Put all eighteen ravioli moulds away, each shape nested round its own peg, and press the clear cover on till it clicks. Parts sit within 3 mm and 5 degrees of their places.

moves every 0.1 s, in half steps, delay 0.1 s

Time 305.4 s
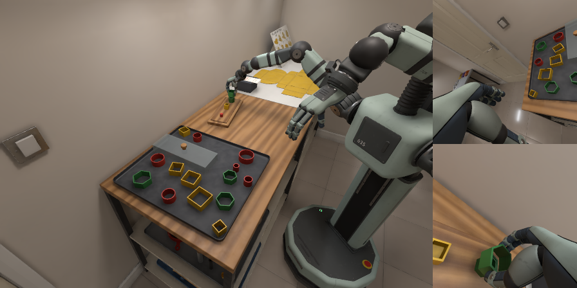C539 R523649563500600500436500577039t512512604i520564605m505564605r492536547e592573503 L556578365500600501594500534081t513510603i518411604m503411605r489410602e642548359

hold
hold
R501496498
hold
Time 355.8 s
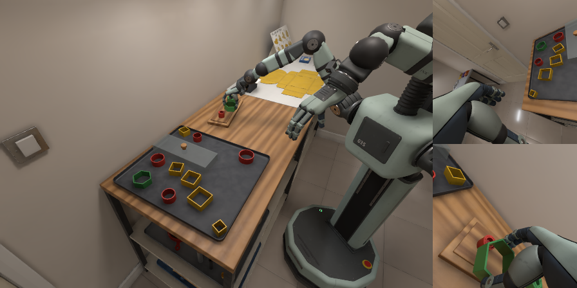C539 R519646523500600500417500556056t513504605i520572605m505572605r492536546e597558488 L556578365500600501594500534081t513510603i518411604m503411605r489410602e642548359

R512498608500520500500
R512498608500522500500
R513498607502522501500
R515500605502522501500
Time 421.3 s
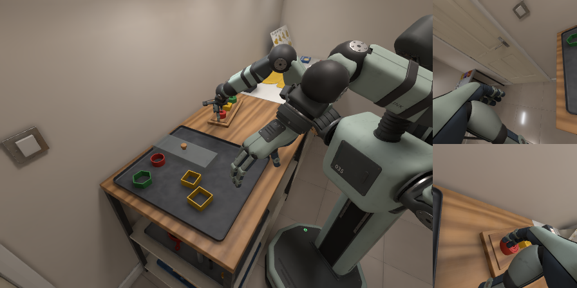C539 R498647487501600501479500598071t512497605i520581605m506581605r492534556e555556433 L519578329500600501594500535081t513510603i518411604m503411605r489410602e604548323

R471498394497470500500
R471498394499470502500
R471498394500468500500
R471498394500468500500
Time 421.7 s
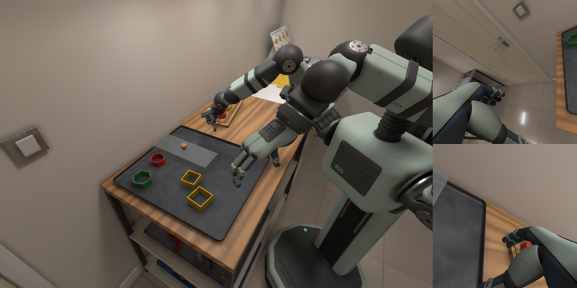C539 R493647468501600500461500592071t512497605i520581605m506581605r492534556e557555426 L519578329500600501594500535081t513510603i518411604m503411605r489410602e604548323

R471498394500470500500
R471498394499470502500
R469498393499470502500
R471498394500470500500
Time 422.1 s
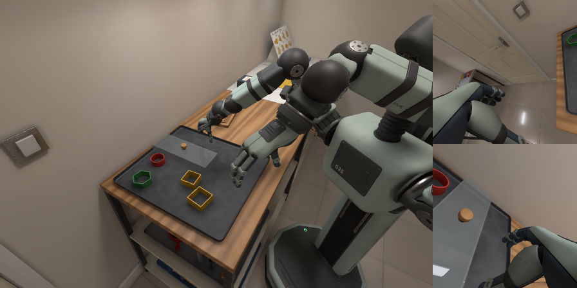C539 R486647446501600500441500581071t512497605i520581605m506581605r492534556e558555416 L519578329500600501594500535081t513510603i518411604m503411605r489410602e604548323

R471498394500470500500
R470498395499468502500
R470504395499468502500
R470510398500470500500
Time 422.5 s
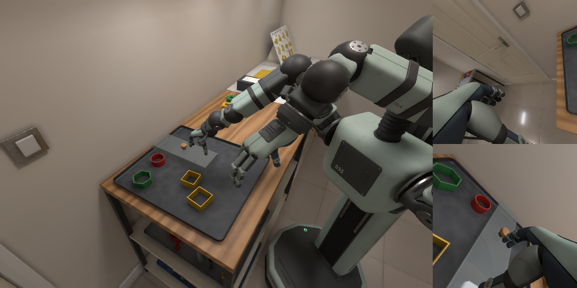C539 R479647424500600500425500566071t512497605i520581605m506581605r492534556e558557408 L519578329500600501594500535081t513510603i518411604m503411605r489410602e604548323

R476524410500472500500
R482534428499476502500
R489542456499482502500
R494538478499488502500
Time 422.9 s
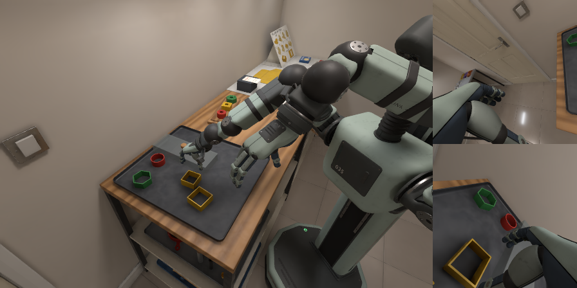C539 R473653404500600500412500548071t512497605i520581605m506581605r492534556e554564401 L519578328500600501594500535081t513510603i518411604m503411605r489410602e604548323

R499524492
hold
hold
hold
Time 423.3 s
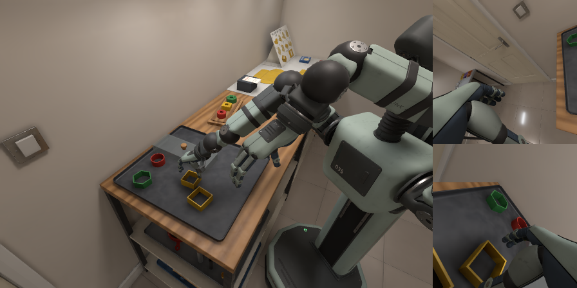C539 R473657402500600500410500544071t512497605i520581605m506581605r492534556e553565400 L519578329500600501594500535081t513510603i518411604m503411605r489410602e604548323

R503500502
R505506504
R505518504
R502528501t500501500i500498500m500498500
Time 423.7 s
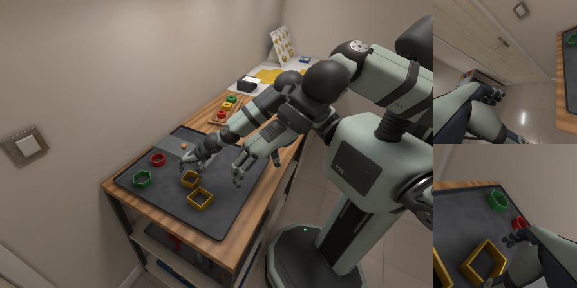C539 R473659403500600500410500545071t512497605i520581605m506581605r492534556e552566400 L519578329500600501594500535081t513510603i518411604m503411605r489410602e604548323

R500534500t500504500i500495500m500495500
R503532500t500504500i500495500
R503520500t500504500i500495500m500495500
Rt500504500i500494500m500495500
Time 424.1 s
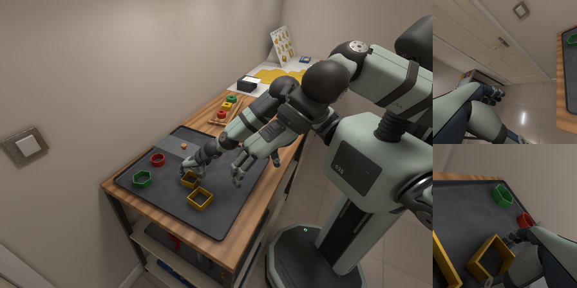C539 R473665403500600500410500545063t513501605i520576605m506577605r492534556e550569400 L519578329500600501594500535081t513510603i518411604m503411605r489410602e604548323

Rt500504500i500495500m500495500
Rt500501500i500495500m500495500
Rt500502500i500499500m500499500
Rt500507500i500498500m500498499r500500499
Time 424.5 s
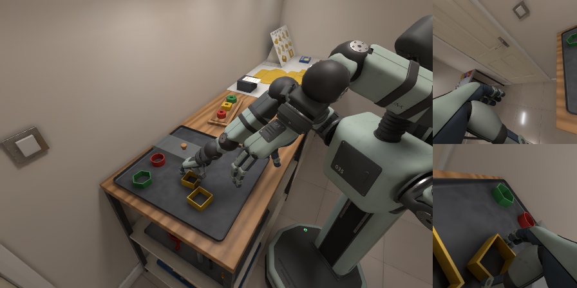C539 R473665403500600500410500545058t513501604i520572605m506572606r492534556e549570400 L519578329500600501594500535081t513510603i518411604m503411605r489410602e604548323

R503496500t501513500i500496500m500497499r500500497
R503480500t501513500i499495500m500495499
R503460500t501513500i499493500m500494500
R503442500i499492500r500500498
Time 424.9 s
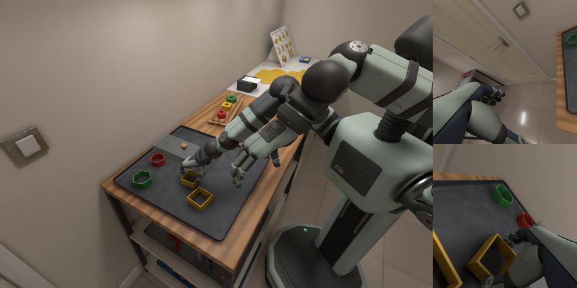C539 R473663403500600500410500545056t513504604i520573605m506573605r492534553e550569400 L518578329500600501594500535081t513510603i518411604m503411605r489410602e604548323

R505434504500502500500m500493499r500500498
R510432523501512498500t500513500i500493500r500500498
R516436548501520498500
R525454575500528500500r500500498
